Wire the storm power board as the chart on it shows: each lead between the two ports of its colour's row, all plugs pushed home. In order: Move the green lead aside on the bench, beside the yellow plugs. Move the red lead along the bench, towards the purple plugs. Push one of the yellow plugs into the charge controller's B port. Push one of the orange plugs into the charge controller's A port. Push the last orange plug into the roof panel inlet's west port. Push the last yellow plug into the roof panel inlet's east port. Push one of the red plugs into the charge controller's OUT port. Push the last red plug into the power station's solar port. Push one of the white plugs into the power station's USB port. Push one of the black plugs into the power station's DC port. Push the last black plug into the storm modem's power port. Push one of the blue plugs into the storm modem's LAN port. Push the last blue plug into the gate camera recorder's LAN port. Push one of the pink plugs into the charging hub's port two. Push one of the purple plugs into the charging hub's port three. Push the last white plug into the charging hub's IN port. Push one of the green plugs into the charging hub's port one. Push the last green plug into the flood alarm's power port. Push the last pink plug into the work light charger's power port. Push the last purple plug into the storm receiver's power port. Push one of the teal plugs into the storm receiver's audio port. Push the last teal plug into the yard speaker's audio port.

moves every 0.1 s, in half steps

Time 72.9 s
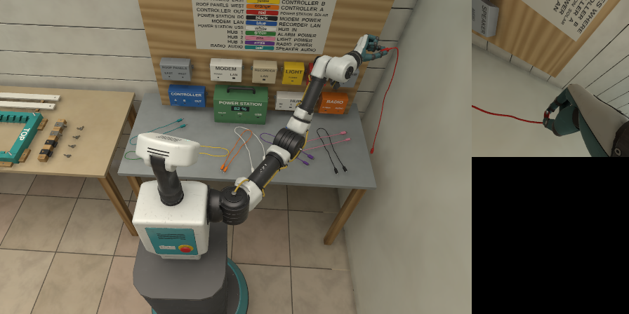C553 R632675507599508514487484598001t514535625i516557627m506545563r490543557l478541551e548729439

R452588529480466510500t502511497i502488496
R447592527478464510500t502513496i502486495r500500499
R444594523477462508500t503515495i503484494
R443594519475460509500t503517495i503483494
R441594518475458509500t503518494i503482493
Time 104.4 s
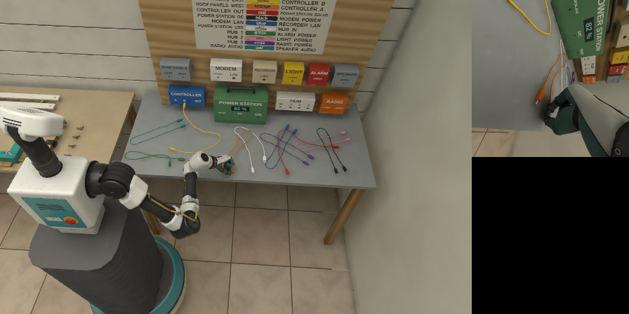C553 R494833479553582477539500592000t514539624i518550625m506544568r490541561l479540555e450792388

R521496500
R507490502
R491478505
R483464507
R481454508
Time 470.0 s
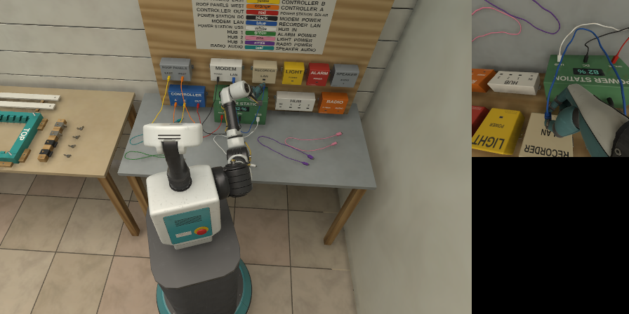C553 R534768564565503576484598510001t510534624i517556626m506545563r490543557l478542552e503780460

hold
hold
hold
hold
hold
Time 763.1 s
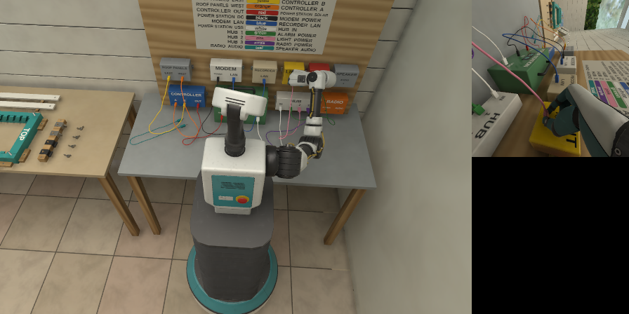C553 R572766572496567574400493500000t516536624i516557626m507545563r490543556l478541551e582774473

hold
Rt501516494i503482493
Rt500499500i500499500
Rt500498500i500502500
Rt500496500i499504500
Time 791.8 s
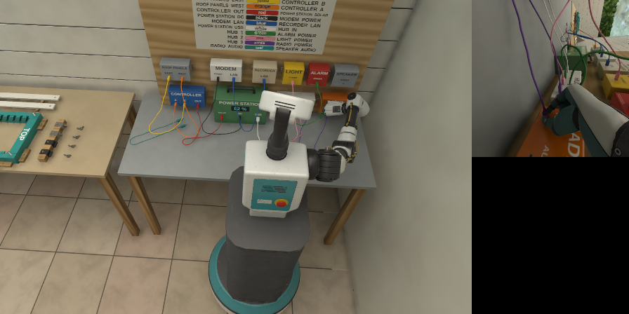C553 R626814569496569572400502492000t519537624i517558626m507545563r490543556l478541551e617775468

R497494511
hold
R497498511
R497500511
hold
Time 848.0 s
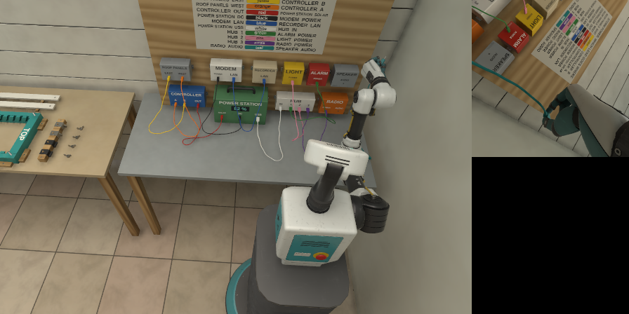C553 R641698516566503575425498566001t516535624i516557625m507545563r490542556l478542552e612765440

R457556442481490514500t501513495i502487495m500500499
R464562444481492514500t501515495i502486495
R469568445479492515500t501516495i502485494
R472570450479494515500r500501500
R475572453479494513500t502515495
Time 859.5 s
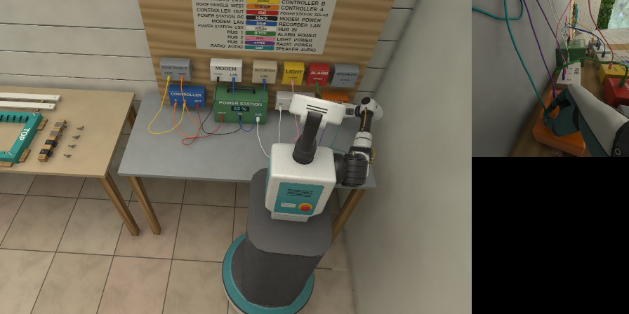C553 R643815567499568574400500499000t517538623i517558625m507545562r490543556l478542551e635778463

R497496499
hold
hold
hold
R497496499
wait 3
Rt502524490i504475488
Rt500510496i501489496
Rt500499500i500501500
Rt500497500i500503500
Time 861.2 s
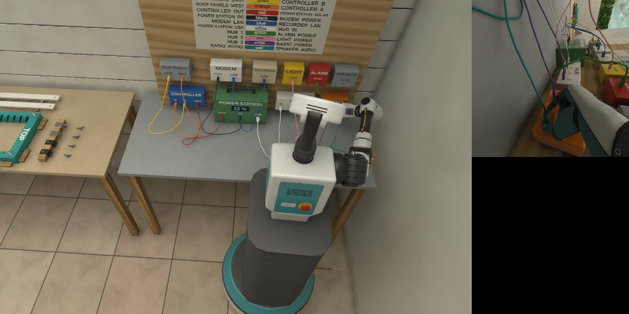C553 R643815567499567574400500499011t516528624i516566625m507543567r490542560l478541554e635778462

R500488489m500500503r500500504l500500503
R504480480501502497500m500500502r500500502l500500502
R506466458m500500502r500500502
R508458432499504498500
R511450416491516499500r500500502l500500501
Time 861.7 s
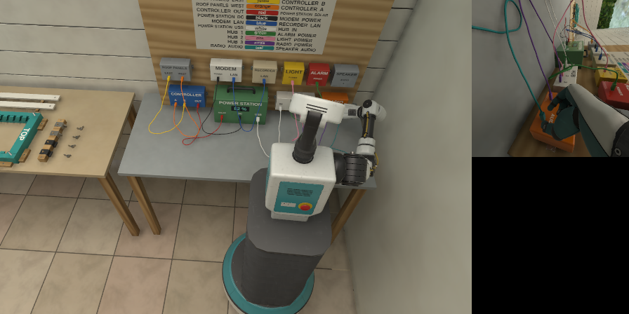C553 R644810562501567574400501500012t515527624i515566625m506543572r490541564l479540558e640783453

R510454414485530499500m500501502r500499501
R511462428481544500500r500499501l500499501
R514472444480554503500
R518480455482562504500
R522484454484564503500
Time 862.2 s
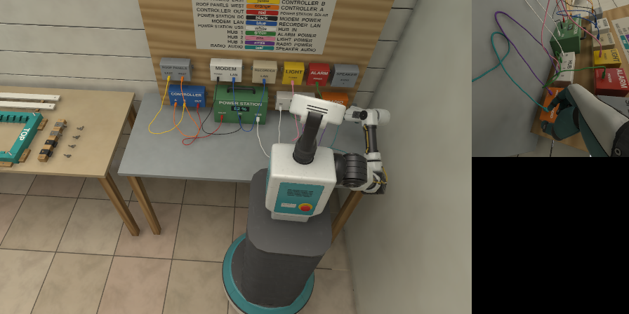C553 R650802542527578557408503538012t515527624i515566625m506543574r490540566l478539559e646789435

R523488452489564504500
R525490451491564505500
R525494449493566505500
R526496447495566504500
R526502447498566505500
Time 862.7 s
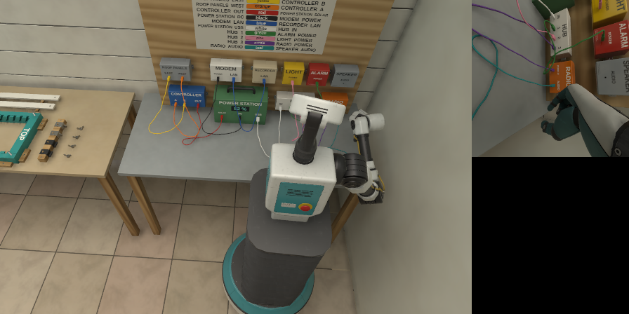C553 R658800529548583530442504581012t515527624i515566625m506543574r490540566l478539559e643794427

R528504446499566504500
R526510448502566506500
R528516446504564505500
R528528448504564505500
R529534450503564503500
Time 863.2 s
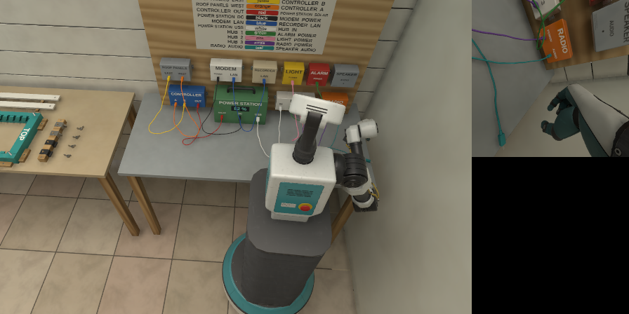C553 R665803516552585506488501599012t515527624i515566625m506543574r490540566l478539559e637798420

R527546455503562503500
R522554460504556501500
R515562471504542501500
R507562483502524499500
R501546491500512500500
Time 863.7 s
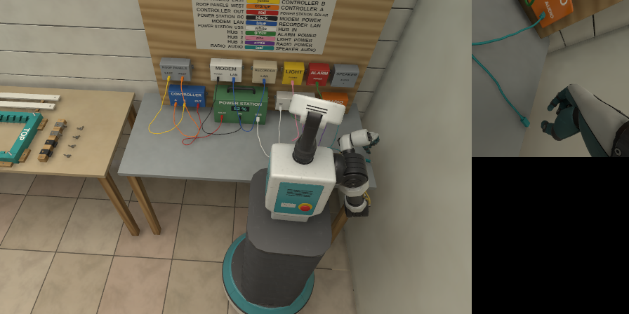C553 R670818505548587485534497594012t515527624i515566625m506543574r490540566l478539559e628803416

hold
hold
hold
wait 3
R499498503
hold
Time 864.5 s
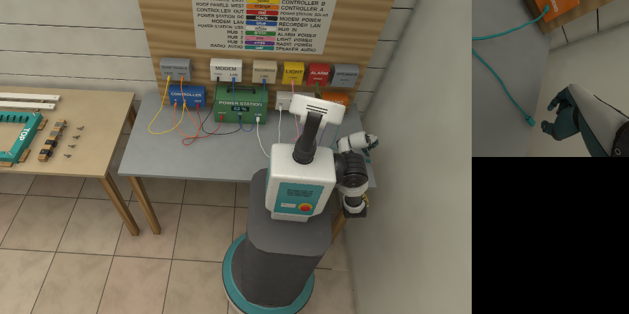C553 R671821505548587484536497593012t515527624i515566625m506543574r490540566l478539559e627803416

hold
hold
R500504494497506492500
R500512489493512486500
R499516485491514480500
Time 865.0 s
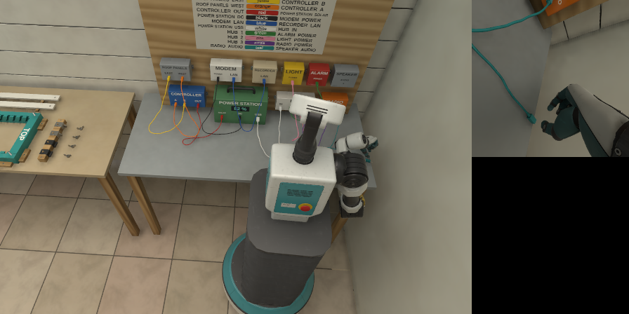C553 R671823503552583479541497591012t515527624i515566625m506543574r490540566l478539559e624804417

R498516488491514480500
R497518492491510480500
R497520497492504482500
R496522499489500481500
R496524499489500481500
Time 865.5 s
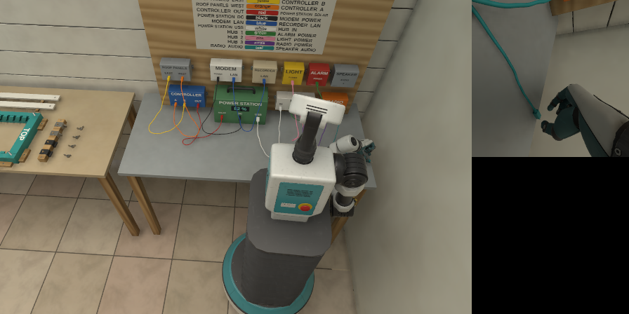C553 R671828502563571470545498589012t515527624i515566625m506543574r490540566l478539559e615806419

R494528502491500480500
R496530501492500482500
R496526499
R499518498
R499508498
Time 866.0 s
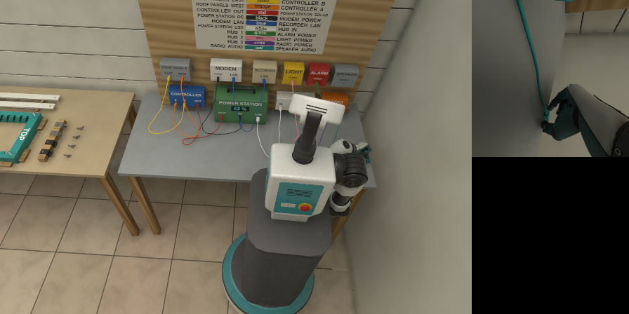C553 R671834502570563466545497589012t514528624i515566625m506543574r490540566l478539559e611807419

R500502500
hold
Rt501505500i500496500
hold
Ri500496500
Rt502505500i501495500
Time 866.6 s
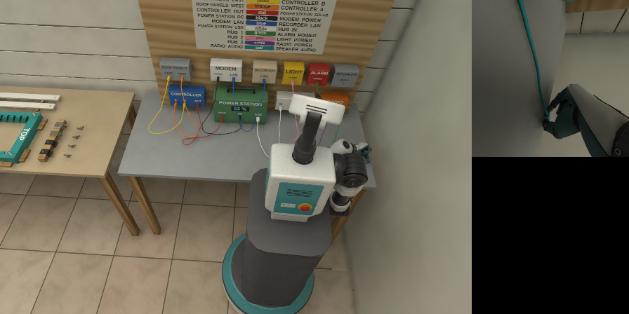C553 R671834502570563466545497589007t513531624i515564625m506543574r490540566l478539559e611807420

Ri501495500
Rt502504500i501494500
Rt501505500i501493500
Ri501493500
Rt501501500i501495499
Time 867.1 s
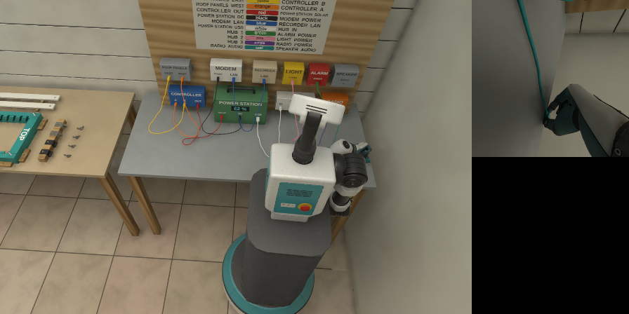C553 R671834502570563467545497589001t514535625i516560627m506543574r490540566l478539559e611807420

Rt501507497i501490496m500500499r500500499
Rt502513495i503484494m500500497r500500497l501500497
Rt503518493i504481492
Ri503482493m500500497r500500497
Ri503481492m500500497r500500497l501501497
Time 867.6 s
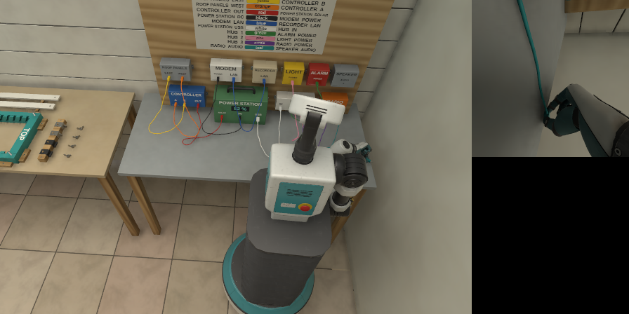C553 R671833502570563467545497589000t515537624i517558626m506544571r490540563l479539557e611807420

Rm500500497
Rm500500497r500500497
Rm500500497r500500497l500500498
hold
R497498497m500500497r500501498l500500498
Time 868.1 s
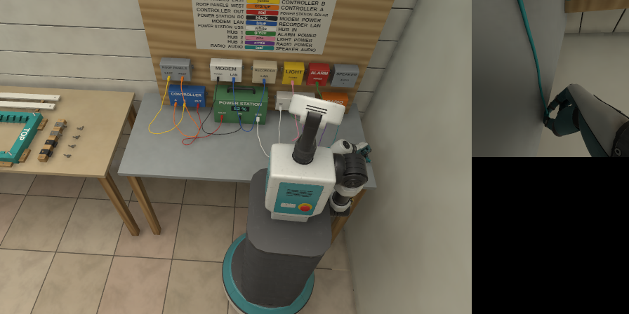C553 R671833502570563467545497589000t515537624i517558626m507544567r491540559l479540553e611807419

R497490497
R499482498m500500497r499501499l500501499
R503474497499500498500t502514496i501484494m500501498r499501499
R511468494t502508498i500489497m500501498l500501499
R516464490t502507498i500491497r500501499l500501499
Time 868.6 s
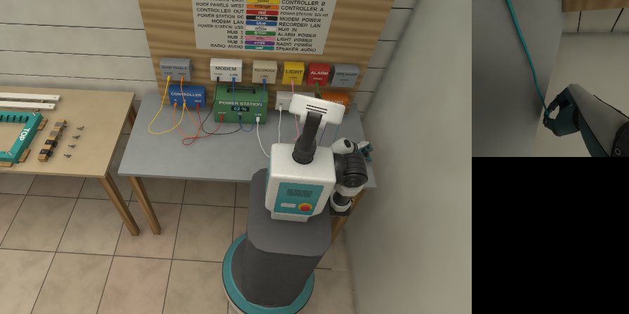C553 R672830502570563466545497589000t514536624i516558626m507544563r490541557l479541552e612807419

R516466490r500502499
Rm500500501
R501492497t501509497i501492497r500501500
hold
hold
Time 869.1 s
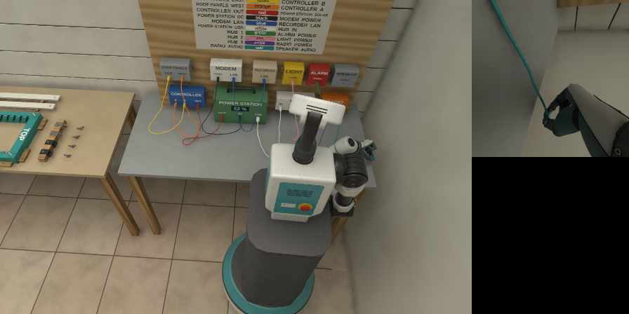C553 R675826500570563466545497589001t515535624i516558626m507545563r490543556l478542551e615806418

R489480510500488506500
R478460521500472511500
R467442528498458513500t502509497i502490497l500500501
R460436531498450513500
R457428536498444513500t502511497i502489497
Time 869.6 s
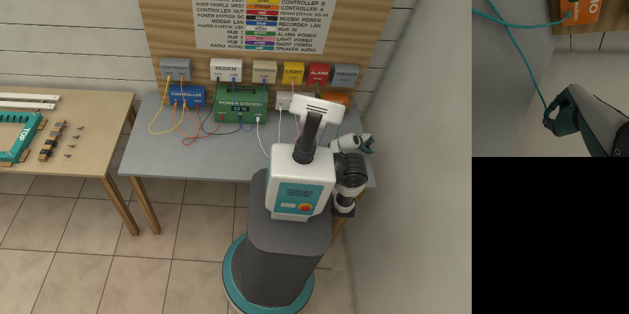C553 R669817506571568484522501598001t515536624i516558626m507545564r490543556l478542551e616806417

R456424539500438511500t502513496i502487495m500500499
R454424539500436506500t502514496i502485495l500500499
R452424538499436503500t501516495i502484494
R452424540497436499500t502518494i503482493r500500499
R454426539499436496500i503482493
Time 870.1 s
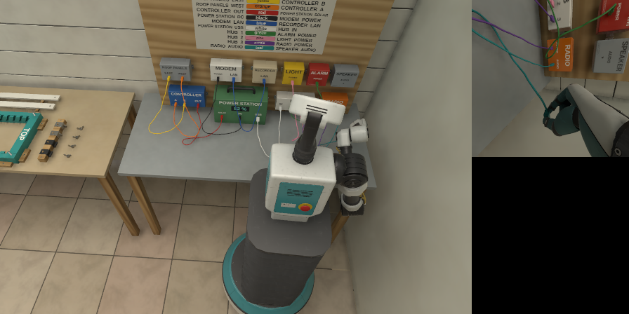C553 R658799517567571520468503595000t515536624i516558626m507545563r490543556l478542551e626803419

R455428541498436494500
R455430541498436494500
R456432545498436494500
R460434548498436494500
R462436554501436496500
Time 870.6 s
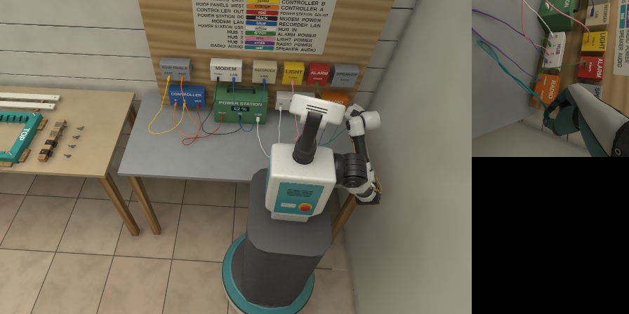C553 R647782529551568553423508564000t515536624i516558626m507545563r490543556l478542551e642794428

R465438557504436499500
R468442560507438502500
R474444564509440507500
R480452575510452511500
R490462580510466511500
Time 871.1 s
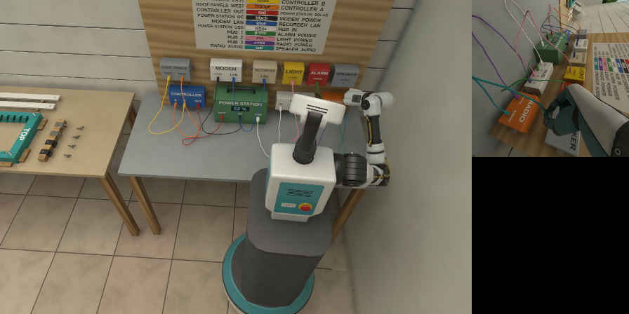C553 R638768546516564575402503518000t514536624i516557626m507545563r490543556l478542551e649781445

R493478577506480506500t503514495i502485494
R495488563503490503500t503513495i502487495
R494494536t503511496i502488496
Rt502510497i502491497
Rt501509498i501493498
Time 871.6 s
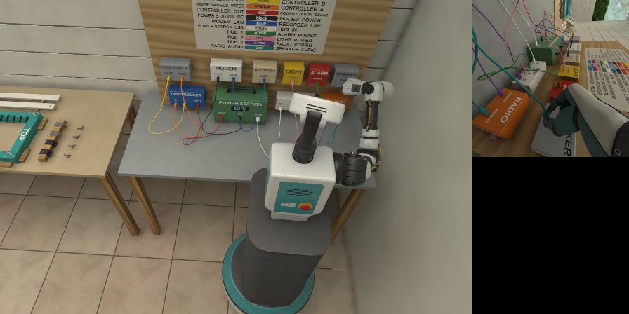C553 R636766559506563578400500509000t515536624i516557626m507545563r490543556l478542551e642777458

R499496496
Rl501500501
Rm500500501r500500501
hold
hold
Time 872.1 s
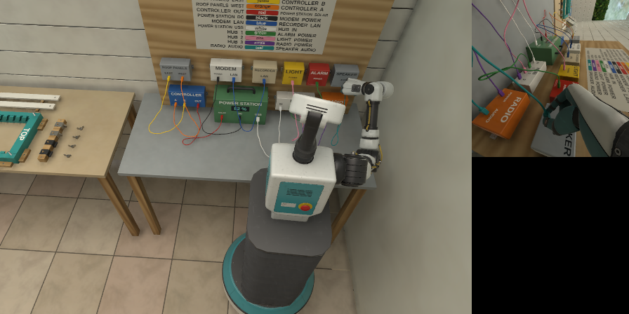C553 R636766559507563578400500509001t515536625i516558626m507545563r490543556l478542551e642777458

hold
hold
hold
R499496496
hold
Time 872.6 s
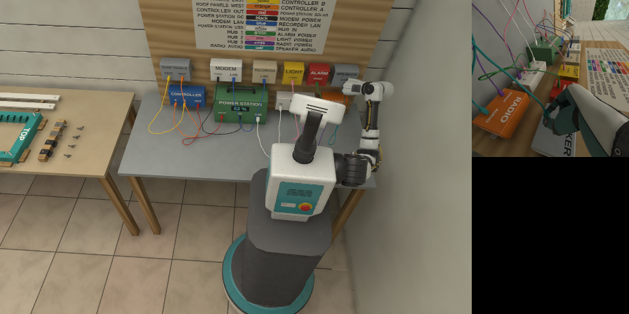C553 R637766559507563578400500509001t515536625i516558626m507545563r490543557l478542551e642777458

hold
hold
hold
hold
hold
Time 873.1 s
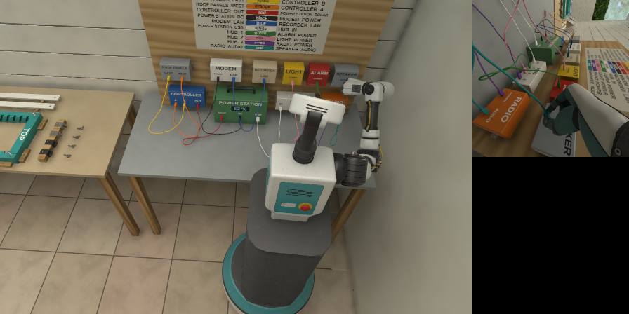C553 R637766559507563578400500509001t515536625i516558626m507545563r490543557l478542551e642777458

hold
hold
hold
hold
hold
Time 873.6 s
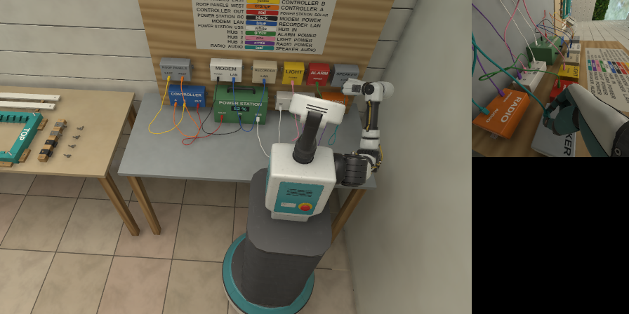C553 R637766559507563578400500509001t515536625i516558626m507545563r490543557l478542551e642777458

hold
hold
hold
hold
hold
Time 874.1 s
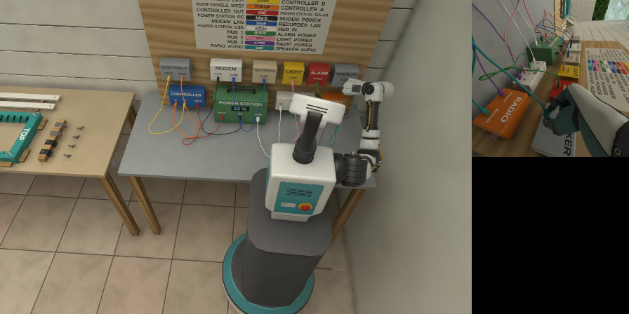C553 R637766559507563578400500509001t514536625i516558626m507545563r490543557l478542551e642777458

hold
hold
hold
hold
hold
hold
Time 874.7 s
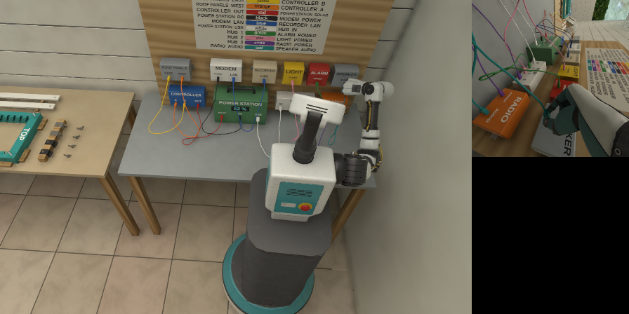C553 R637766559507563578400500509001t514536625i516558626m507545563r490543557l478542551e642777458

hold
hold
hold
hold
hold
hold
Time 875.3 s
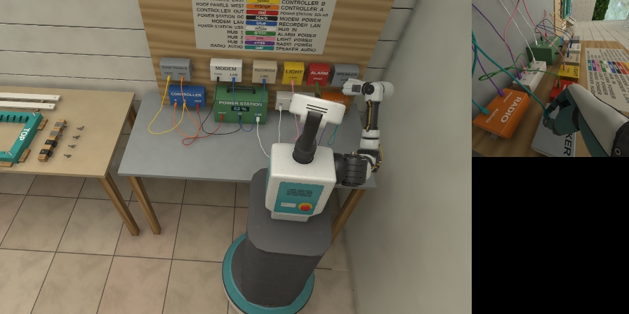C553 R637766559507563578400500509001t514535625i516558626m507545563r490543557l478542551e642777458

R496496508487496500500
R495494517477492500500
R493492517481494500500t502510496i501491497
R496496512t502510497i501492498
hold
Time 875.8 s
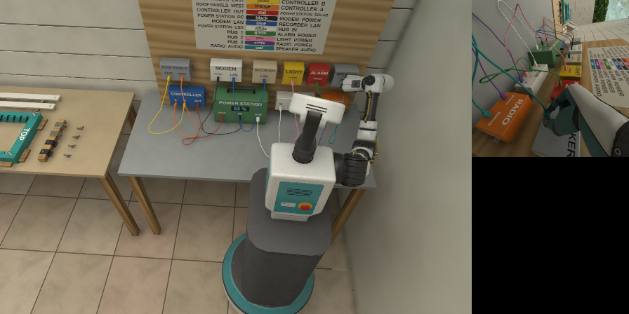C553 R636766562504571570400500505001t515536624i516559626m507545563r490543557l478542551e638772466

R500494500t502509497
Ri501491497
R498496501
hold
hold
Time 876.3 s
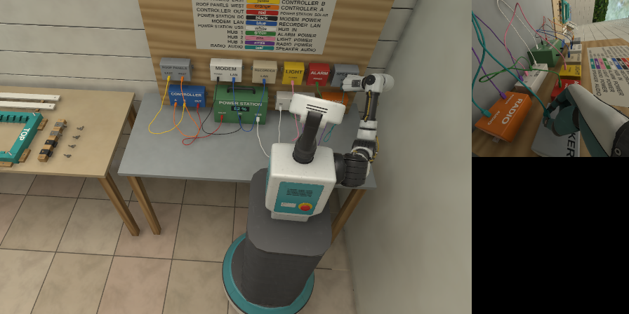C553 R636766562504571571400500505001t516536624i516558626m507545564r490543557l478542551e638771466

hold
hold
hold
hold
hold
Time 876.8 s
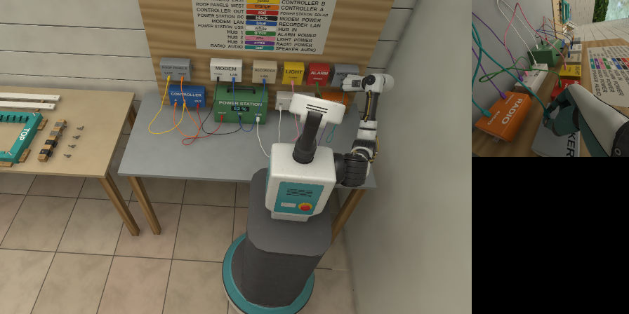C553 R636766562504571571400500506001t516536624i516558626m507545564r490543557l478542551e638771466

hold
Rt500509497
hold
hold
hold
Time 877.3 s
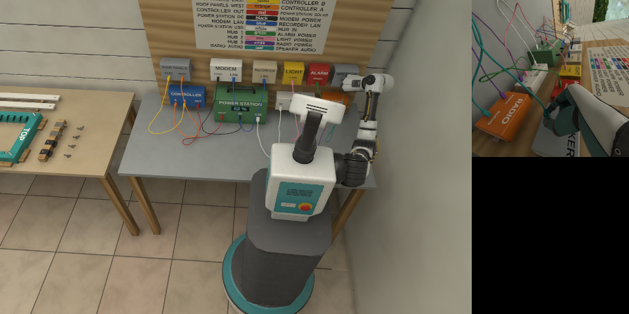C553 R636766562504571571400500506001t514536624i516558626m507545564r490543557l478542551e638771466

hold
hold
hold
hold
hold
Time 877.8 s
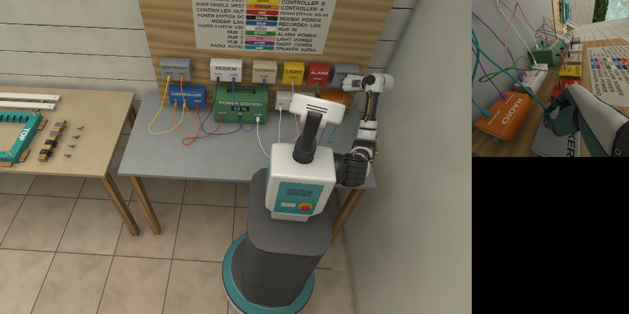C553 R636766562504571571400500506001t514536624i516558626m507545564r490543557l478542551e638771466

hold
R499494496498494501500
R499494496498490501500
R500494500498490501500
R499498504
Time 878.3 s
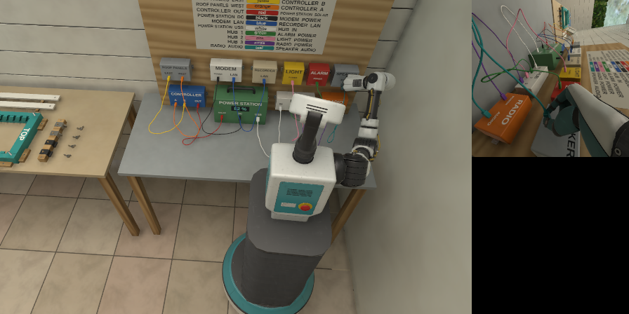C553 R637766562500572570400500501001t514536624i516558626m507545564r490543557l478542551e639769467

R498494507
R496496506
R498496507
R499496509500498500500
R501494508499496498500
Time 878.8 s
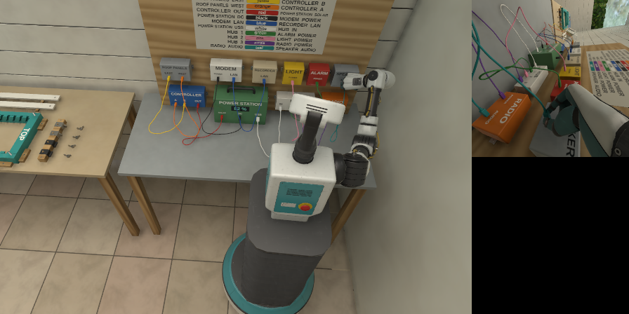C553 R637766565499572570400499499001t515536624i516558626m507545564r490543557l478542551e638767469

R500494506499496498500
Ri502490497
R497496503500498500500t500510497i502488496
Rt499512496i502486495m500500499r500500499
R496496501t499514495i502485494
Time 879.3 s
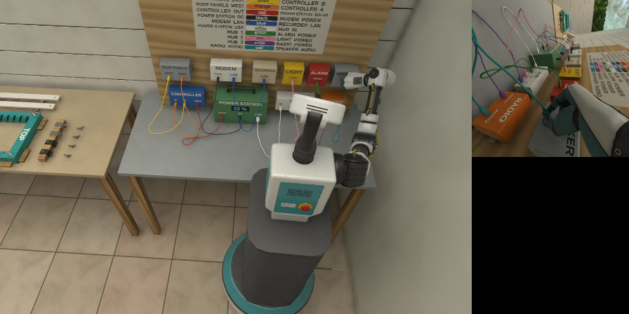C553 R637766565498572569400500497000t517537624i516557626m507545563r490543556l478542551e637765471

Rt499515495i503484494
Rt499516494i503483493l500500499
Rt499518493i503482493
R496498501t500526488i505473487
R496498506500498500500t501529486i506470484
